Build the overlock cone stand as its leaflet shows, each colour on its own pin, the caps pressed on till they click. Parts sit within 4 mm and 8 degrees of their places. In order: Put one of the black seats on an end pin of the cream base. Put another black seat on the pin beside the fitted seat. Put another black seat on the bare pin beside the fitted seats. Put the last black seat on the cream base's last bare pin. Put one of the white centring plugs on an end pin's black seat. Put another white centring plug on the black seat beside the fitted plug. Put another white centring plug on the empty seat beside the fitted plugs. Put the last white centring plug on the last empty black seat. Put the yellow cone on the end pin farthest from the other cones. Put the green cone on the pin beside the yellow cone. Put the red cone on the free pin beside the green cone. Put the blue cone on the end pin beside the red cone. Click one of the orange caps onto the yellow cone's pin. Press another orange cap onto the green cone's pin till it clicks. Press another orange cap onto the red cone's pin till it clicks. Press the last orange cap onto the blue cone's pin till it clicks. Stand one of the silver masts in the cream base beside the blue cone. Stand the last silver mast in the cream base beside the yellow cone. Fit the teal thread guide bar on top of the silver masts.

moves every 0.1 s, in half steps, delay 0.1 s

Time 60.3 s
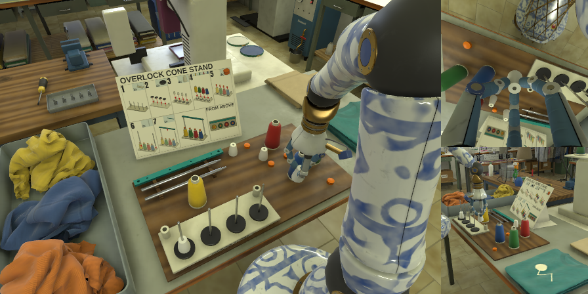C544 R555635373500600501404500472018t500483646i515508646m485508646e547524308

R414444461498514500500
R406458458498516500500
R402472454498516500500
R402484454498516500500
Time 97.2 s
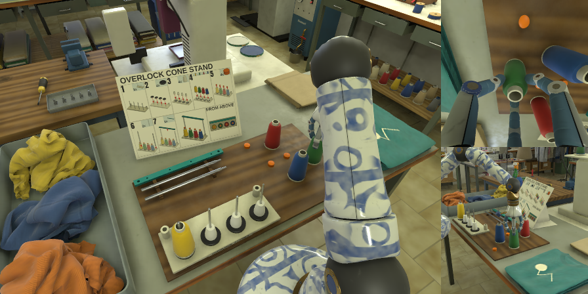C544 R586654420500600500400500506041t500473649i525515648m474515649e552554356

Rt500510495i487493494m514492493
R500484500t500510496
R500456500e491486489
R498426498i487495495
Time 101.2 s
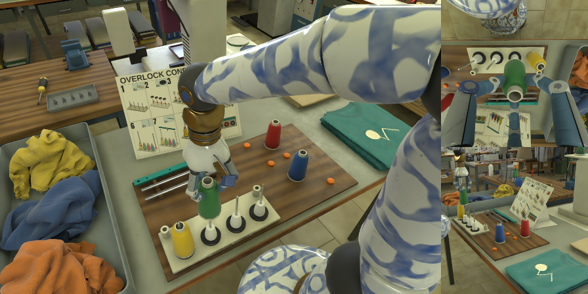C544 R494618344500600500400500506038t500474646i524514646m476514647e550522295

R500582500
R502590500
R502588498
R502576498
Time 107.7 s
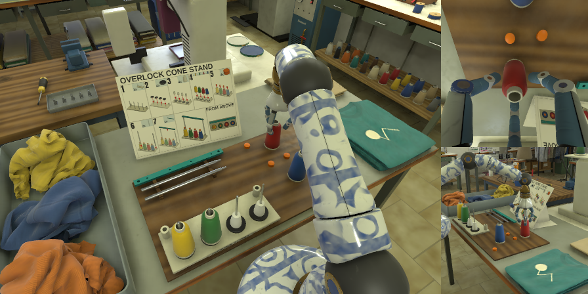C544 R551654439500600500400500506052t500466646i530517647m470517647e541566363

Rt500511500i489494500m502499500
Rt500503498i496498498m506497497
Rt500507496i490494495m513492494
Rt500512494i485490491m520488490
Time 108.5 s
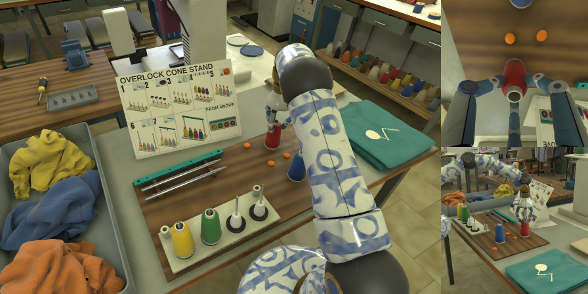C544 R551652439500600500400500506039t500473646i524513646m476514647e541565362

R468428434
R461428419t500511496i486493494m515491493
R461432415t500512496i485492494m517490493
R461436415t500513495i484491493m518490492
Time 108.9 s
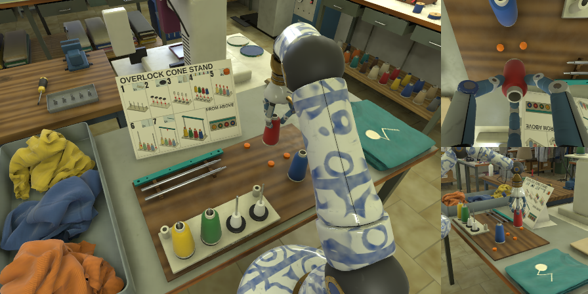C544 R545637427500600501400499506039t500473646i524513646m476514647e538549349

R459436417
R459434415
R459436413
R459440411
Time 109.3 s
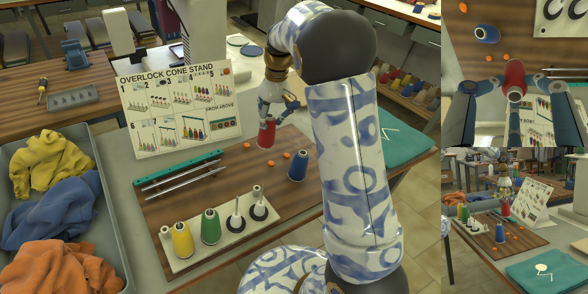C544 R537624409500600501400499506038t500473646i524513646m476514647e537535331

R456448409
R454458405
R454466401
R454476399
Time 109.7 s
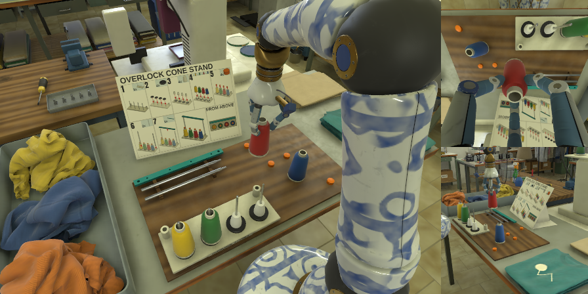C544 R528613389499600501400499506038t500473646i524513646m476514647e543526312

R452486400
R451498398
R452506400
R459510415
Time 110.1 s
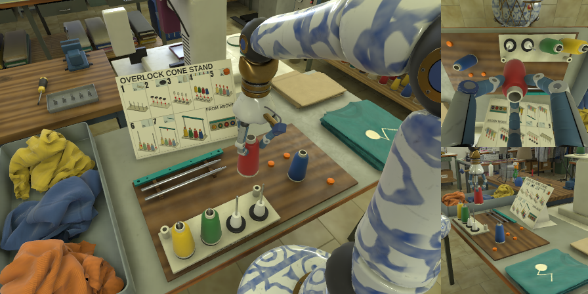C544 R518610367500600501400500506038t500473646i524513646m476514647e552522297

R468512434
R481508463
R493502487
Ri484492493m517489492
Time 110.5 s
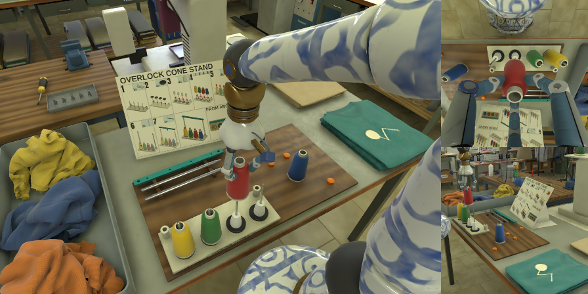C544 R512612353500600501400500506038t500473646i524513646m476514647e557522291

hold
hold
R502504500
R502510498
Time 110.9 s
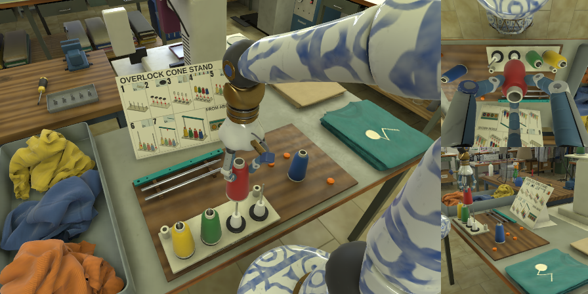C544 R512612353500600500400500506038t500473646i523514646m476514647e557522291

R502516498
R500520498
R500524500
R500530500
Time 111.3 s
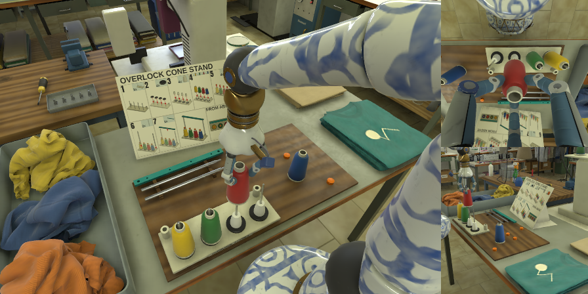C544 R512616353500600500400500506038t500473646i523514646m476514647e557522292

R500552500
R502576500
R502588500
R500590500
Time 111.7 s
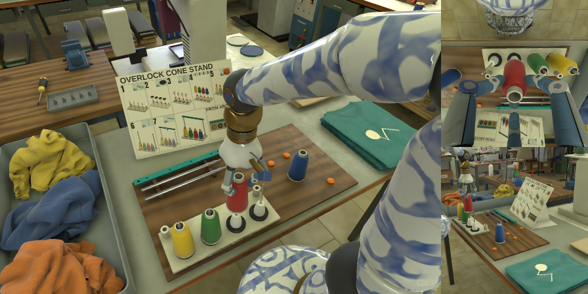C544 R512627352500600500400500506038t500473646i523514646m475514647e552522296

R500580500
R500568500
R502548500502500502500
R502528500
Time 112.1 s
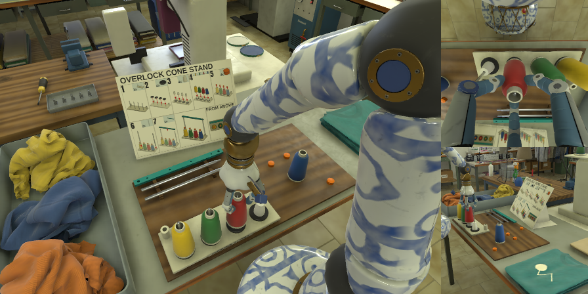C544 R512645353500600500400500506038t500473646i523514646m475514647e542524304

R502510498
R500502500
hold
hold
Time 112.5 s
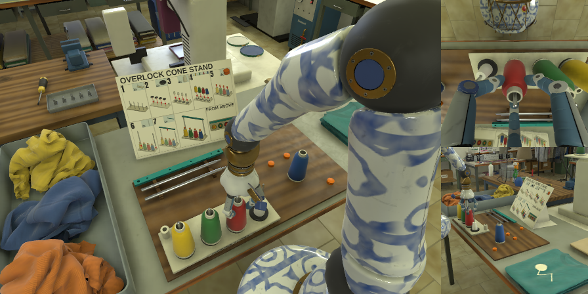C544 R512649353499600501400499506038t500473646i523514646m475514647e540525306

Rt500509497i489493496m513492495
Rt500503499i496498499m505497499
Rt500499500i501500500m499500500
Rt500499500i501501500m499501500
Rt500498500i501501500m499501500
Rt500498500i502501500m498501500
Rt500495500i504503500m495503500
Rt500493500i506503500m494503499
Ri505503500m496503499
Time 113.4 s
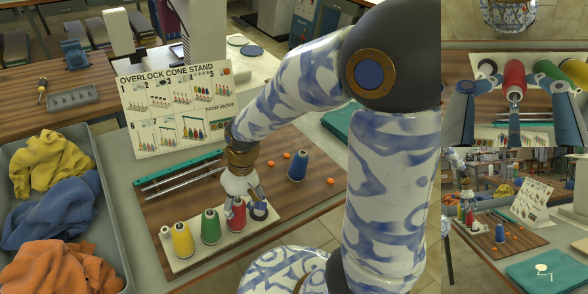C544 R512649353499600501400499506047t500469646i527515647m472516647e540525306

hold
hold
hold
R500496500
R500470500
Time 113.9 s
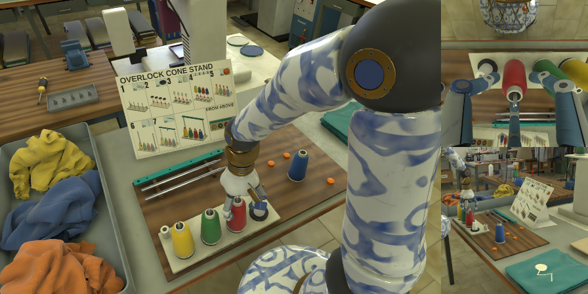C544 R512649353499600501400499506057t500463646i532518647m468518646e540525306

R502440502
R517418513
R534414527
R556438550
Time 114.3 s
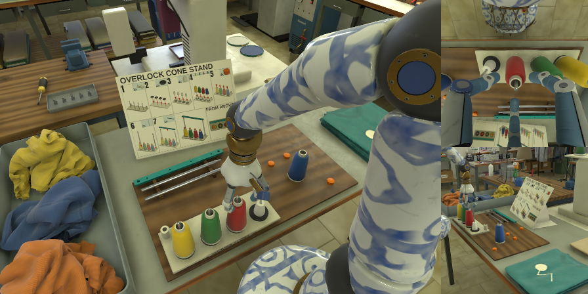C544 R513638354499600501400499506057t500463646i532518647m468519646e547523300

R574470564
R584496573
R586510575
R586518575500500498500e469512557
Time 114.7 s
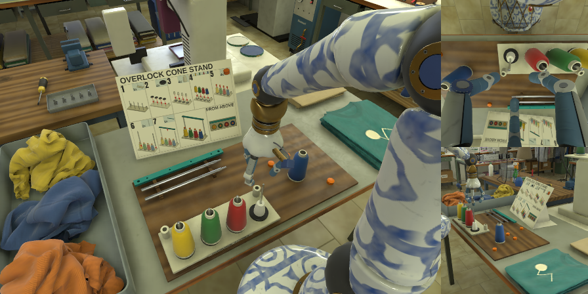C544 R528629366498600500400498506057t500463646i532518647m468519646e550523301

R586522573
R584524573
R588528575
R586530575
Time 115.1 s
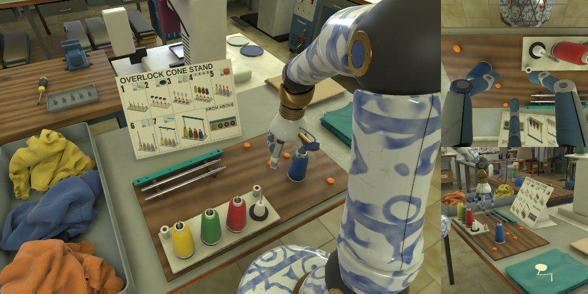C544 R546633382499600500400499506057t500463646i532518647m468519646e544526314

R584530571502500498500
R573526562
R558520547
R532510525
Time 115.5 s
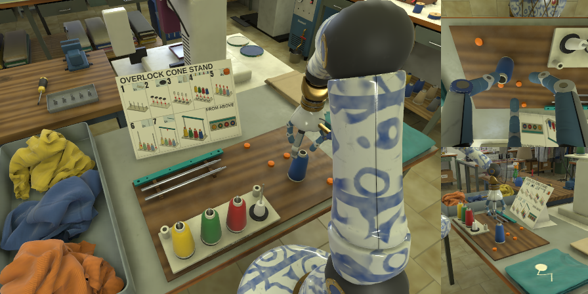C544 R563639397499600499400499505057t500463646i532518647m468519646e544533331

R511504509
hold
hold
hold
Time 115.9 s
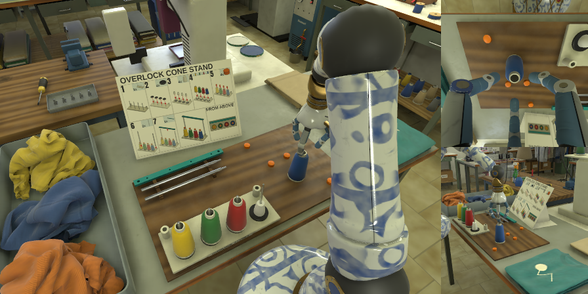C544 R567640401500600500400500506057t500463646i532518647m468519646e545535335

R500520500
R502540498
R502552500
R500550500
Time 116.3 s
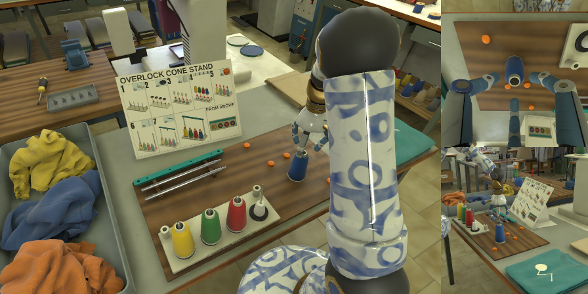C544 R567645401500600500400500506057t500463646i532518647m468519646e545537337

R500542498
R500528498e491512515
R500512500e493506509
hold
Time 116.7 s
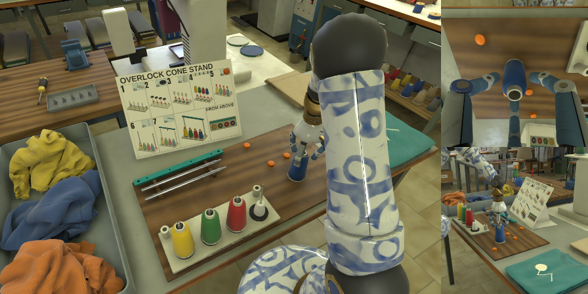C544 R567654400500600500400500506057t500463646i532518647m468519646e544540341

hold
hold
R500500500t500502500i497498500m502499500
Rt500508500i493496500m507496500
Rt500512500i489494500m510494500
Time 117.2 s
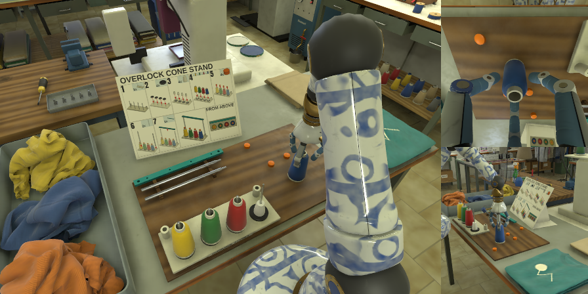C544 R567654401500600500400500506055t500464646i530518647m469518646e544540342

R500500500t500512500i489494500m510494500
Rt500512500i490494500m510494500
Rt500503498i494497497m505497497
R500502500t500507495i488493493m512493494
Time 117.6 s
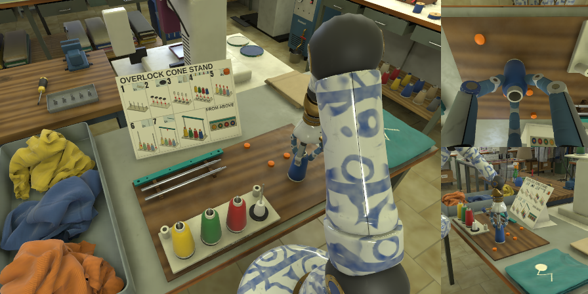C544 R567654401500600500400500506039t500474648i524514648m475515648e544540342

Rt500512493i483489490m517490491
R500496500i484490492
R498470496i484491493
R491442491i484492493
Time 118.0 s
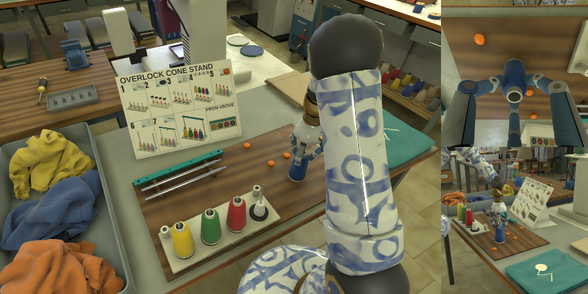C544 R567654401500600500400500506038t500473646i523513646m476514646e544540342

R476420476t500512496
R461410461
R452408452
R450412450
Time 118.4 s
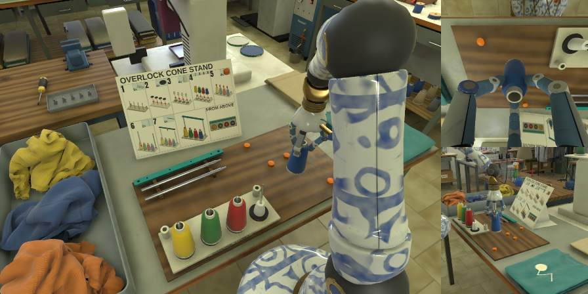C544 R561636394500600501400500506038t500473646i523513646m476514646e544532329

R448416448
R443418443
R439424439
R434434433
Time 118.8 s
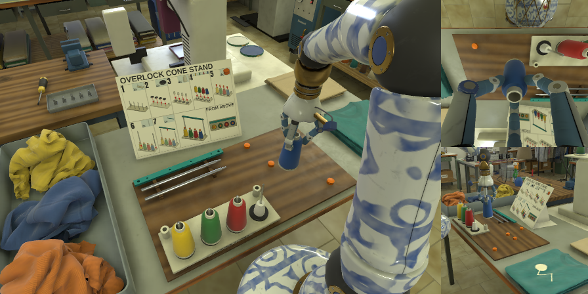C544 R549619383500600501400500506038t500473646i523513646m476514646e548524310

R428454430
R426474426
R434496433
R448510448
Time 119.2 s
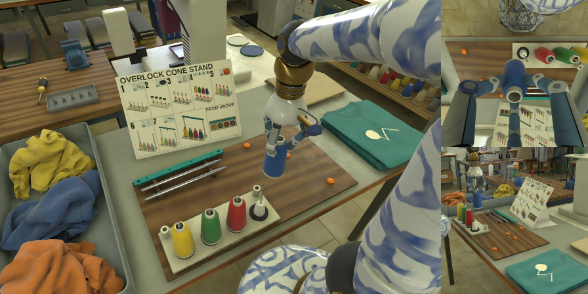C544 R535610367500600501400500506038t500473646i523513646m476514646e557522294

R472510472
R489504489
R498500498498500500500
R500500500
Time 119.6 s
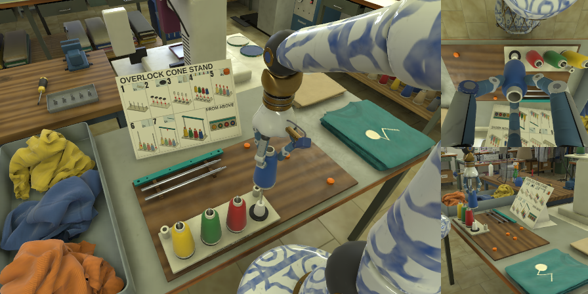C544 R530612362500600501400500506038t500473646i523513646m476514646e559522291

hold
R500506498
R500510496502500500500
R500516498
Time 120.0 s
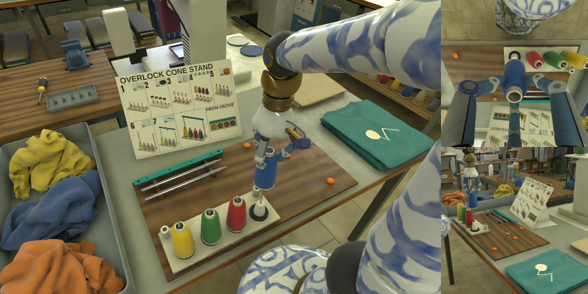C544 R530613362500600500400500506038t500473646i523513646m476514646e559522291

R500518500
R500524500
R500530500
R502552500
